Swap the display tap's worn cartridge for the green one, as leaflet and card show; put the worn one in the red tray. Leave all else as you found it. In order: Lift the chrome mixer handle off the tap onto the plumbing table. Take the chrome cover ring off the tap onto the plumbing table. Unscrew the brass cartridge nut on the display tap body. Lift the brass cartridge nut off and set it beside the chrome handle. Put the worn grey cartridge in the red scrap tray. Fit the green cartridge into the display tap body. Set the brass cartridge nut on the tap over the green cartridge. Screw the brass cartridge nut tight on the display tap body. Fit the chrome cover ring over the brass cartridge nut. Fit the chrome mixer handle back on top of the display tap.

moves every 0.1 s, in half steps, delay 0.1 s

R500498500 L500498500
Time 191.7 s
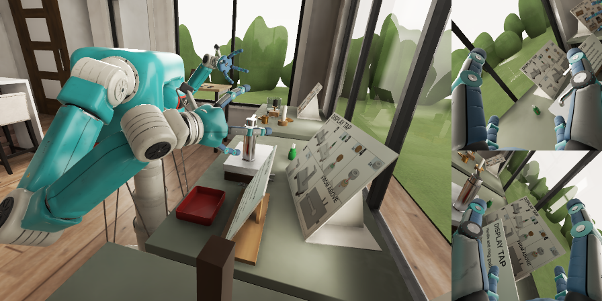C521 R511530374572507569569503427126t500427623i572500623m500572623r428500623e414570337 L514506536562507422426472439126t500573623i573500623m500427623r427500623e436556599

E510502
E535508
E568515
E595521
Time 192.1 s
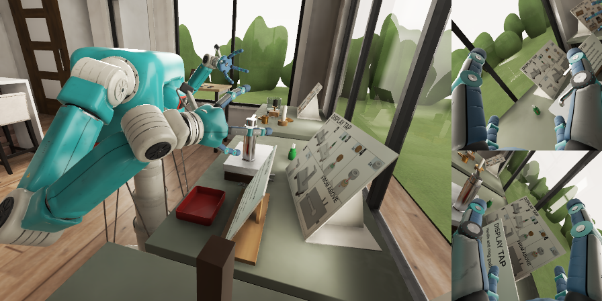C521 R511530374572507569569503427126t500427623i572500623m500572623r428500623e414570337 L514506536562507422426472439126t500573623i573500623m500427623r427500623e437556599

E605524
E594521
E565515
hold
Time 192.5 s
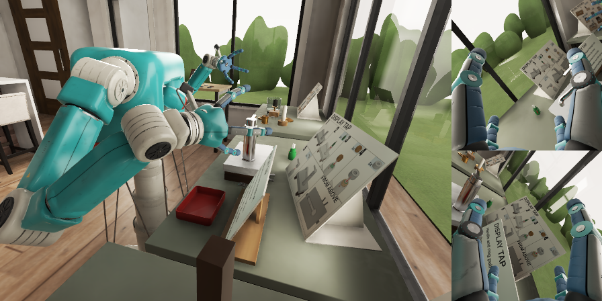C521 R511530374572507569569503427126t500427623i572500623m500572623r428500623e414570337 L514506536562507422426472439126t500573623i573500623m500427623r427500623e437556599

hold
hold
hold
hold
hold
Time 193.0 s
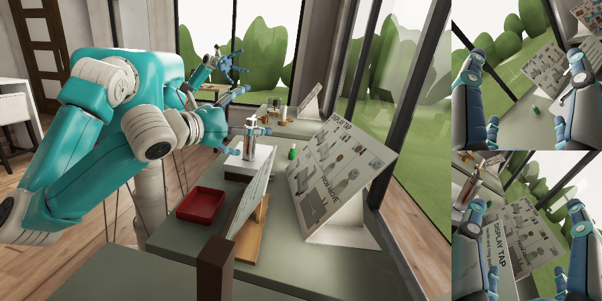C521 R511530374572507569569503427126t500427623i572500623m500572623r428500623e414570337 L514506536562507422426472439126t500573623i573500623m500427623r427500623e437556599

hold
R498490499e503498503 L498490499e504500495
R498476499e506488507 L498476499e513494490
R500462500e508476507 L498462499e516484487
R499452502e509466506 L500452500e517472490
R497446501e510462502 L500446500e517464494
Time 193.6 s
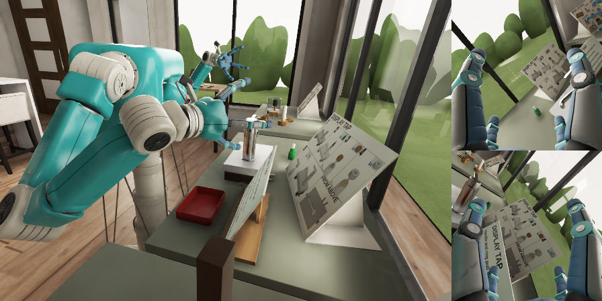C521 R511525374572507569569502427126t500427623i572500623m500572623r428500623e415567338 L514502536562507422426472439126t500573623i573500623m500427623r427500623e439554597

R498452499e507464503 L500452500e513466494
R500458500e505466504 L500458500e507470492
R500464500e501468507 L500464500e506474490
R500476500e497474514 L500474500e500482485
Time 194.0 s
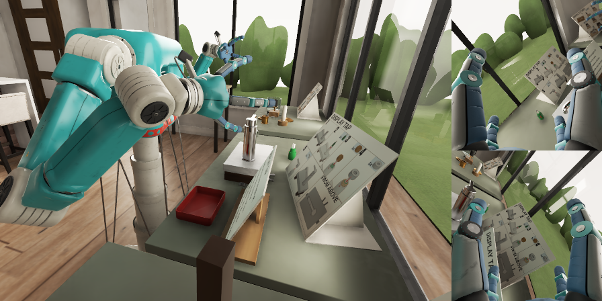C521 R510515374572507569569503427126t500427623i572500623m500572623r428500623e417559338 L514491536562507422426472439126t500573623i573500623m500427623r427500623e442546596

Le498496488
hold
hold
hold
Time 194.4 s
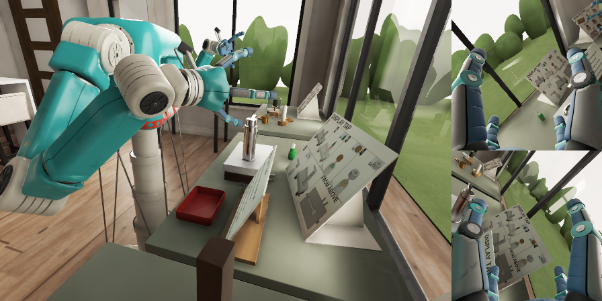C521 R511513374572507569569503427126t500427623i572500623m500572623r428500623e417556340 L514489536562507422426472439126t500573623i573500623m500427623r427500623e442544594

hold
B497500497
B486500485
B471501467
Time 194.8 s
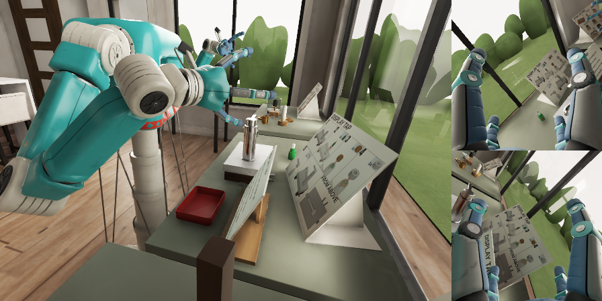C521 R510512374572507569569503427126t500427623i572500623m500572623r428500623e416555340 L514489536562507422426472439126t500573623i573500623m500427623r427500623e442544594

B460501454
R487494500 B455500449
L501498498 B459499448
B469499455
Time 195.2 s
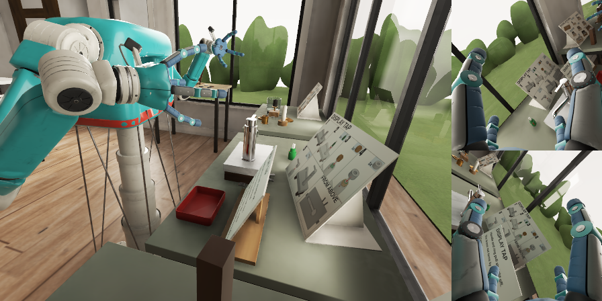C521 R484512368579507561561502421126t500427623i572500623m500572623r428500623e388555344 L504488529554506416420473447126t500573623i573500623m500427623r427500623e440544594

B485499473
L503500503 B498500480
R510500500 B504500475
B508501461
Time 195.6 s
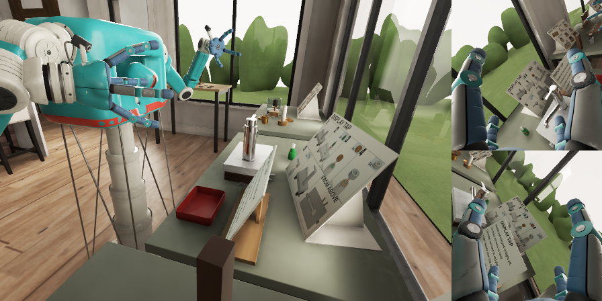C521 R467512362584507554554502416126t500427623i572500623m500572623r428500623e370555347 L502488521546506411415473454126t500573623i573500623m500427623r427500623e443544591

R496496501 B511500448
L500498500 B513499440
B514498436
L502498498 B514498435
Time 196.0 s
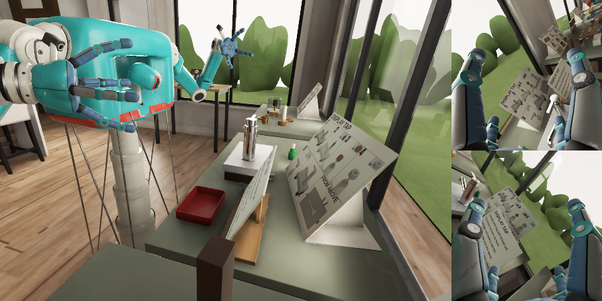C521 R457512352591507541541503409126t500427623i572500623m500572623r428500623e357555352 L514488504533507406410472467126t500573623i573500623m500427623r427500623e465544583

B513497443
B511496456
B508495471
L498498502 B504494487
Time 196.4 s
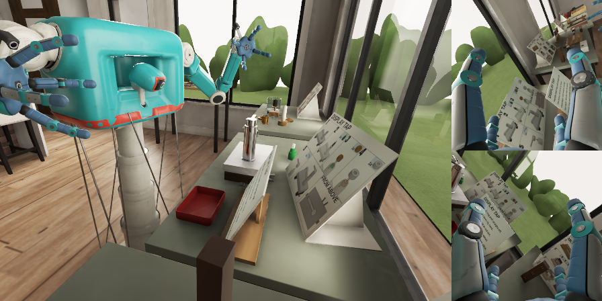C521 R442512343597507524524503403126t500427623i572500623m500572623r428500623e343555361 L526488482515507401405472484126t500573623i573500623m500427623r427500623e492544568

R500496502 L497498507
hold
hold
hold
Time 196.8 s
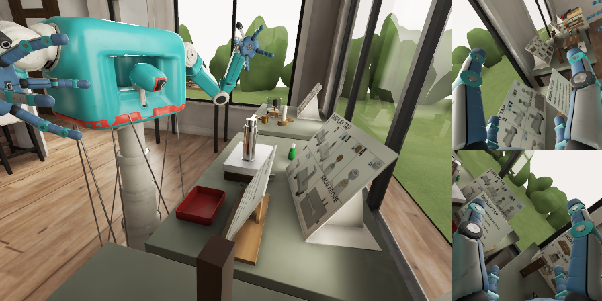C521 R440512342597507522522503402126t500427623i572500623m500572623r428500623e343555362 L526488480513507401405473486126t500573623i573500623m500427623r427500623e495544566

hold
R498498502
L498496500
hold
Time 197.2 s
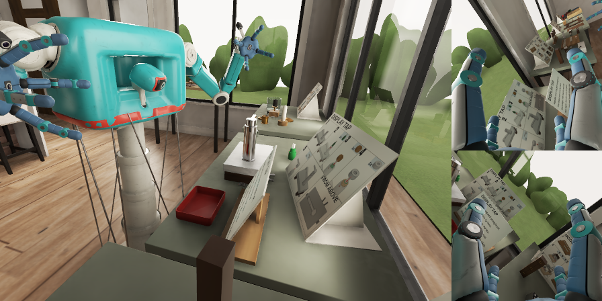C521 R440512343597507522522503402126t500427623i572500623m500572623r428500623e342555362 L527489480513507401405472486126t500573623i573500623m500427623r427500623e495544566

hold
L498500498t500499500i499500500m500501500r501500500 B500500500
L495508483506504501500t500491500i491500500m500509500r509500500
L488520465514510502500t500488500i488500500m500512500r512500500
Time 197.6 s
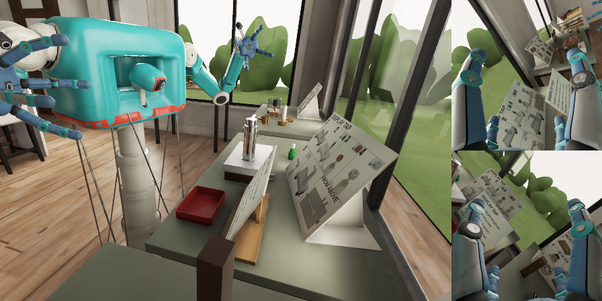C521 R440512343597507522522503402126t500427623i572500623m500572623r428500623e342555362 L526489480513507401405472486126t500573623i573500623m500427623r427500623e495544566

L484538440527516502500t500489500i489500500m500511500r511500500
L477554421539520504500t500491500i489500500m500511500r511500500
L470570416551520502500t500494500i489500500m500511500r511500500
L467582420561520498500t500495500i489500500m500511500r511500500
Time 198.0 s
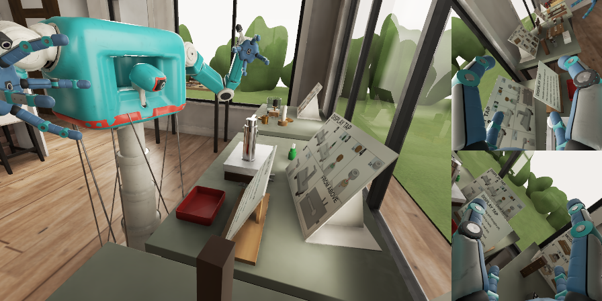C521 R440512343597507522522503402126t500427623i572500623m500572623r428500623e342555362 L522500465499531405404473492102t500558624i558500624m500442624r442500624e508531564

L475592435570514495500t500495500i489500500m500511500r511500500e588416443
L488600453576506492500t500494500i489500500m500511500r511500500e582432418
L506600475581494489500t500493500i496500500m500504500r504500500e573440401
L526596500589482488500t500492500i495500500m500505500r505500500e562448395
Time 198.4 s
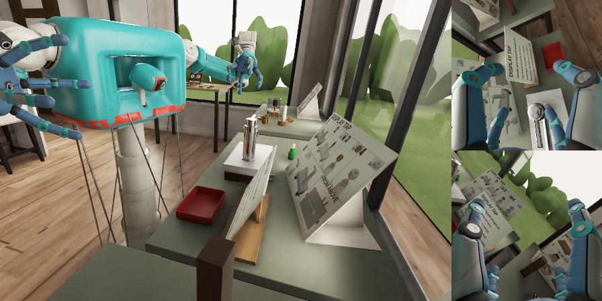C521 R440512343597507522521503402126t500427623i572500623m500572623r428500623e342555362 L518519453494570429403480489086t500553624i547500623m500453623r453500624e523518553

L539580516586474492500t500491500i496500500m500504500r504500500e546460397
L542560522575468500500t500499500i492500499m500508499r508500499e533450418
L531538517554468506500t500482496i469500491m500531491r531500491e522444446
L516518510532476509500t500494499i493500499m500507499r507500499e512454464
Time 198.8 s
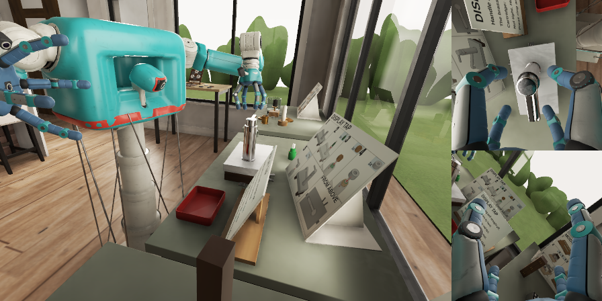C521 R440512342597507522521503402126t500427623i572500623m500572623r428500623e342556362 L526538456505599484407499465071t500544624i541500623m500459623r459500623e533507533

L503506504516486510500t500498500i506500501m500494501r494500501e505480483
L500500500
hold
hold
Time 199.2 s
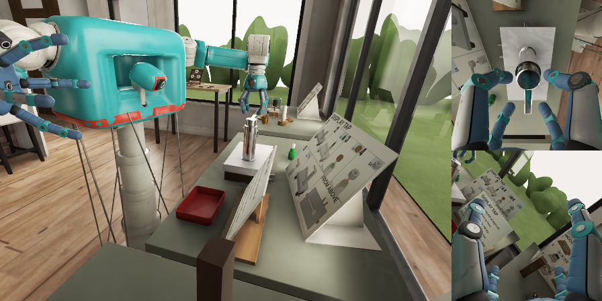C521 R440512342597507522522503402126t500427623i572500623m500572623r428500623e342555363 L528541457500600500412500453061t500539623i536500623m500464623r464500623e535501528

Lt500501500
L498498500
hold
L498496500
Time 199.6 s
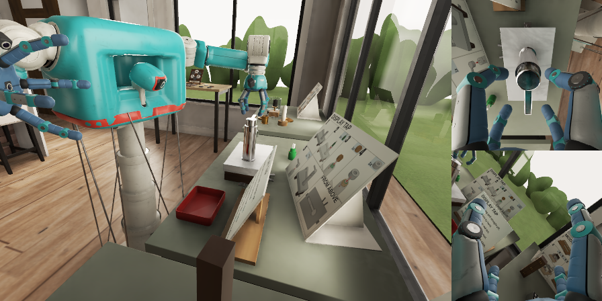C521 R440512343597507522522503402126t500427623i572500623m500572623r428500623e342555363 L528541457500600500412500453067t500540623i540500623m500460623r460500623e535501528

hold
hold
L498500500t500499500i499500500m500501500r501500500
L493520497t500496499i494500499m500506499r506500499
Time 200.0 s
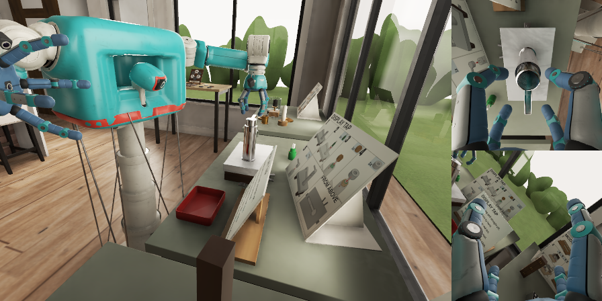C521 R440512343597507522522503402126t500427623i572500623m500572623r428500623e342555363 L528541457500600500412500453067t500541623i540500623m500460623r460500623e535501528

L491538493t500484496i477500494m500523494r523500494
L495542495t500495500i495500500m500505500r505500500
L498536498t500497501i497500501m500503501r503500501
L498518500t500499502i500500502m500500502r500500502
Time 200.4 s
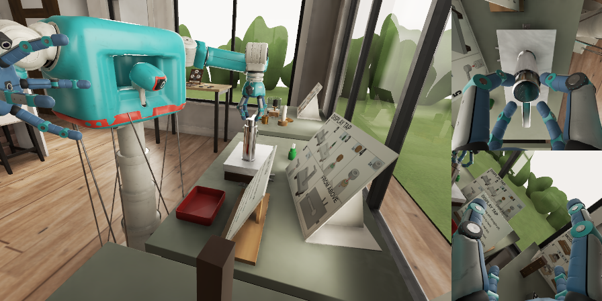C521 R440512342597507522522503402126t500427623i572500623m500572623r428500623e342555362 L527548456500600500412500453044t500530621i527500621m500473621r473500621e535505527

L498504502i497500501m500503501r503500501
Lt500495500i496500500m500504500r504500500
Lt500495500i496500500m500504500r504500500
Lt500495500i496500500m500505500r504500500
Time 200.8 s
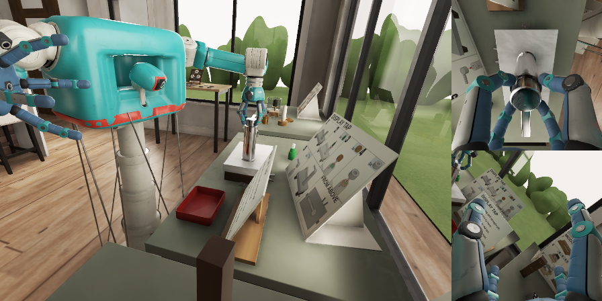C521 R440512343597507522522503402126t500427623i572500623m500572623r428500623e342555362 L527551456500600500412500453044t500529623i528500623m500472623r472500623e534506527

Lt500495500i496500500m500499500r504500500
Lt500495500i498500500m500499500r504500500
Lt500495500i501500500r499500500
Lt500489495i482500492m500520492r518500492
Lt500475484i462500475m500539476r537500475
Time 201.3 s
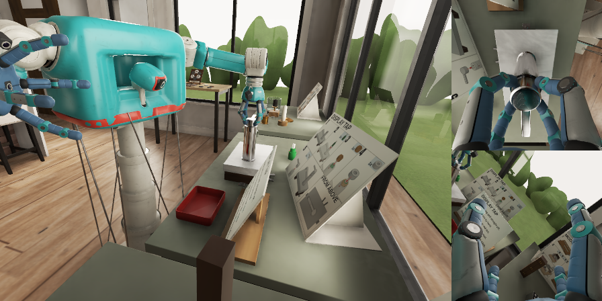C521 R440512343597507522522503402126t500427623i572500623m500572623r428500623e342555363 L527551456500600500412500453038t500523624i526500623m500472623r475500623e534506527

Lt500465471i452500455m500549456r547500455
Lt500465472i453500455m500549455r546500455
L502490500r545500457
L502482500t500467474
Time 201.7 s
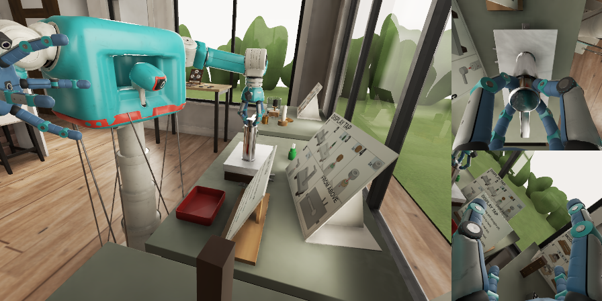C521 R440512343597507522522503402126t500427623i572500623m500572623r428500623e342555363 L526551456500600500412500453032t500520621i523500622m500474622r479500622e534507527

L502474500r544500458
L500470500t500469477i454500459m500547459r543500462
L511466516497500494500t500469476i454500458r543500461
L525468545490502485500t500473481i457500466m500544466r539500469
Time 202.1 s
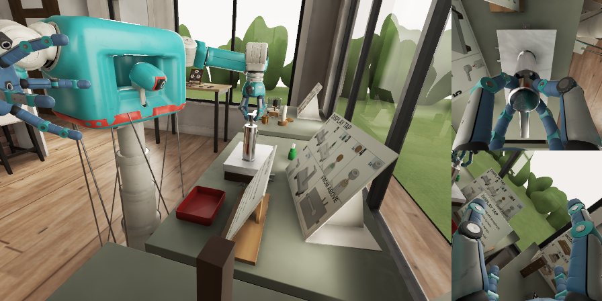C521 R440512342597507522522503402126t500427623i572500623m500572623r428500623e342555363 L527546456501600500412500453032t500520621i524500622m500474622r479500621e535504527

L544478572486504476500t500475484i459500470m501542470r537500473
L558492594485508468500t500471480i456500464m501545464r540500467
L563510601490508465500t500468476i454500458m501547458r543500461
L563528601496508464500t500467474i453500454m501548455r544500458
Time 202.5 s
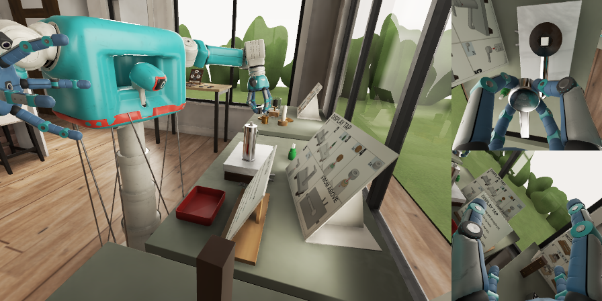C521 R440512343597507522522503402126t500427623i572500623m500572623r428500623e342555363 L538543473521597489411514456032t500520621i524500622m500474622r479500621e529498547

L560546594501510469500
L555562586509510478500
L549580575513508490500
L543594564512508502500
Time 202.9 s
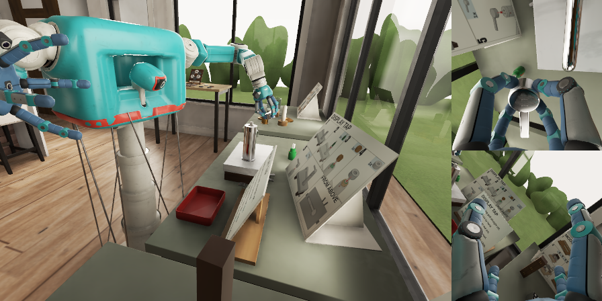C521 R440512343597507522522503402126t500427623i572500623m500572623r428500623e342555362 L552555493539592490413533463032t500520621i524500622m500474622r479500621e517492567

L537602555512508514500
L532606549514508522500
L532606547511510531500
L532608547510508537500
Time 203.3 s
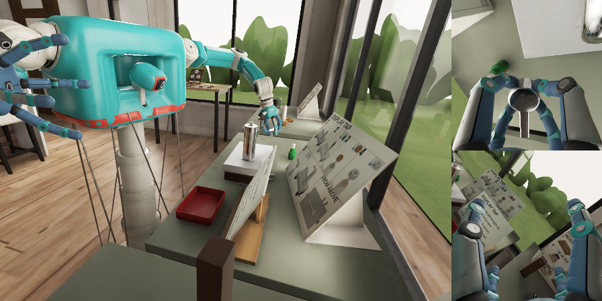C521 R440512343597507522522503402126t500427623i572500623m500572623r428500623e342555362 L560579505526596497407524472032t500520621i524500622m500474622r479500621e516499568

L527600540508506535500
L521588531505506530500
L513564520501504520500
L506536509
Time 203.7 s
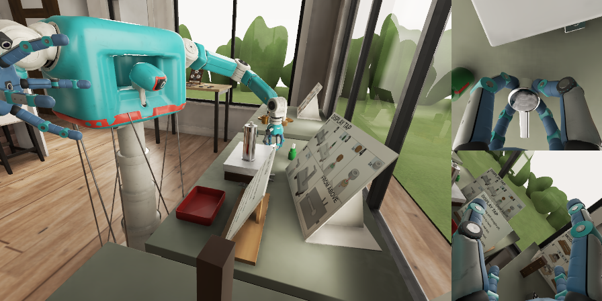C521 R440512343597507522522503402126t500427623i572500623m500572623r428500623e342555362 L565602513500600500403500477032t500520621i524500622m500474622r479500621e520515559

L501514504t500468475i453499454m501548455r544499459
Li453499454m501548455r544499459
L498502500i453499454m501548455r544499459
Li453499454m501548455r544499459
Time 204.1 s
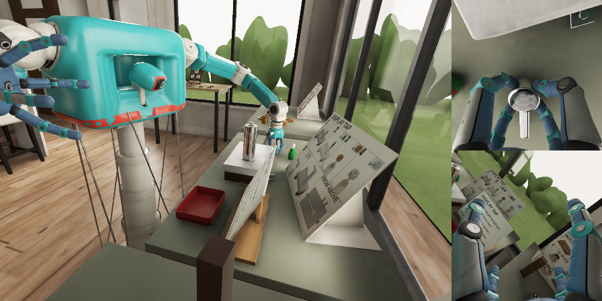C521 R440512343597507522522503402126t500427623i572500623m500572623r428500623e342555362 L565603513500600500403500477032t500520621i524500622m500474622r479500621e520516558

Li453499454m501548455r544499459
L500500500t500482490i469499482m501531483r528499484
L500498500t500501500i499500500m500501500r501500500
Lt500501500i501500500m500499500r499500500
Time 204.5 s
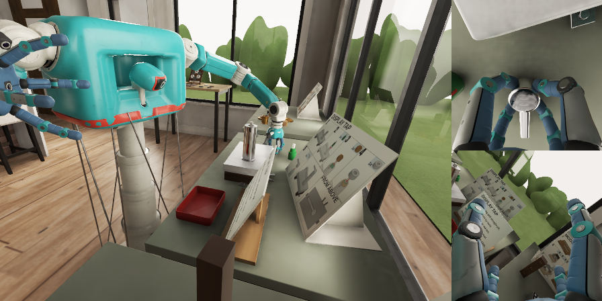C521 R440512343597507522522503402126t500427623i572500623m500572623r428500623e342555363 L565603513500600500403500477033t500520621i524500622m500474622r478500622e520516558

L498498500t500502500i502500500m500498500r498500500
L498490500t500502500i502500500m500497500r498500500
L500476502t500508500i507500500m500493500r492500500
L502462500t500511501i510500500m500491500r488500500
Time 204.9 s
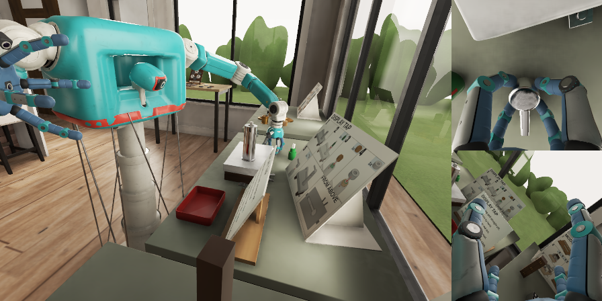C521 R440512343597507522522503402126t500427623i572500623m500572623r428500623e342555363 L565602513500600500403500477040t500524622i527500623m500471623r475500622e520515559

L500456500t500510501i508500500m500494500r490500500
L495446493499502494500t500508501i506500500m500496500r492500501
L487430484499510482500t500506500i505500500m500497500r494500500
L477416469499518472500t500505500m500497500
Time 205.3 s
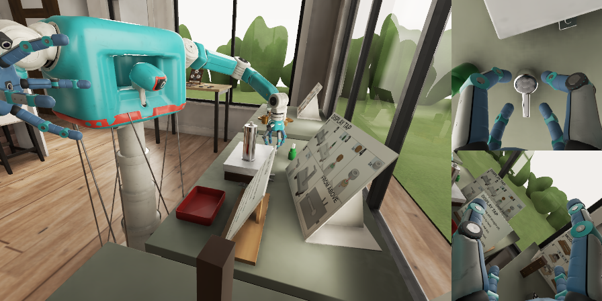C521 R440512343597507522522503402126t500427623i572500623m500572623r428500623e342555363 L565592512504600500402504479058t500535623i536500623m500463623r464500623e520510561

L467406459498524464500r497500500
L464402451498530462500
L461402448500534465500
L460404444502536473500
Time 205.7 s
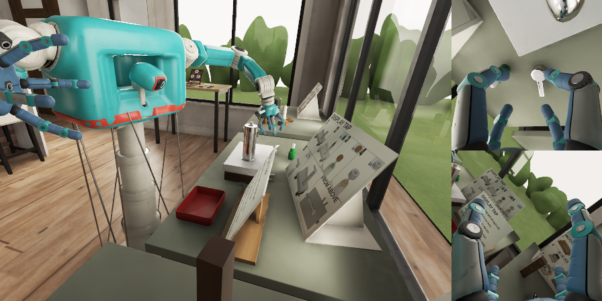C521 R440512343597507522522503402126t500427623i572500623m500572623r428500623e342555362 L558571503530595496405530499064t500539623i539500623m500461623r461500623e516497568

L458410438501536484500
L452422429503538495500
L447434422507538507500
L444448414511538516500e549514437
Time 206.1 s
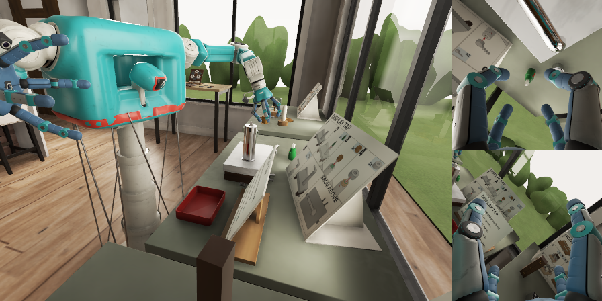C521 R440512343597507522522503402126t500427623i572500623m500572623r428500623e342555363 L548553488537592488412539526065t500539623i539500623m500461623r461500623e517491566

Re500500500 L441462408512536524500e557520414
L440476404515534532500
L438488403520530535500
L446504416519524531500
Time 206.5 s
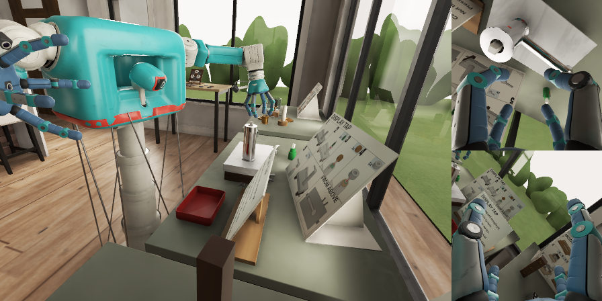C521 R440512343597507522522503402126t500427623i572500623m500572623r428500623e342555362 L535546468515598491417517553065t500539623i539500623m500461623r461500623e529496548

L460524440516516522500
L476536467510508511500
L490536489503504504500
L498528500t500496500i495500500m500505500r505500500
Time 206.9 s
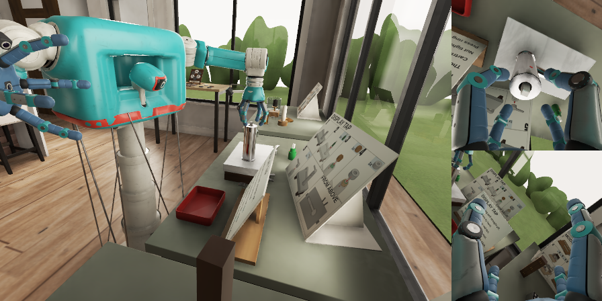C521 R440512342597507522522503402126t500427623i572500623m500572623r428500623e342555362 L527552456500600500422500562065t500539623i539500623m500461623r461500623e535502528

L500520502
L500512500t500496500
Lt500496500i496500500m500505500r505500500
Lt500496500i496500500m500505500r505500500
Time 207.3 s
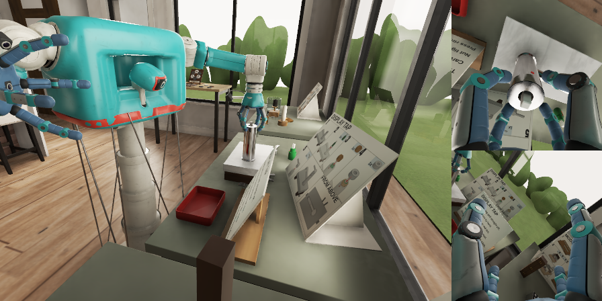C521 R440512343597507522522503402126t500427623i572500623m500572623r428500623e342555362 L527556456500600500422500562057t500535623i535500623m500465623r465500623e534505528

Lt500496500i496500500
Lt500496500i496500500m500504500r504500500
Lt500496500i496500500m500504500r504500500
Lt500496500i496500500m500505500r504500500
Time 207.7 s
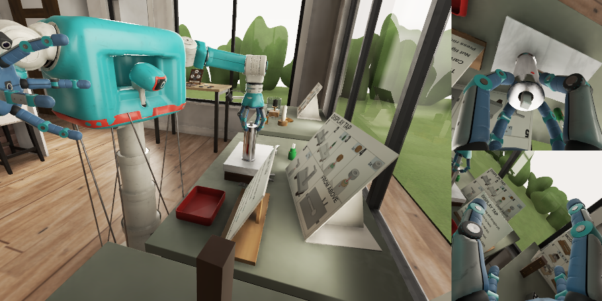C521 R440512343597507522522503402126t500427623i572500623m500572623r428500623e342555362 L527556456500600500422500562047t500530623i531500623m500470623r470500623e534505528

Lt500496500i501500500m500499500r504500500
Lt500494498i489500497m500511497r510500497
Lt500478490i467500483m500533483r532500483
Lt500466478i452500464m500548463r545500464
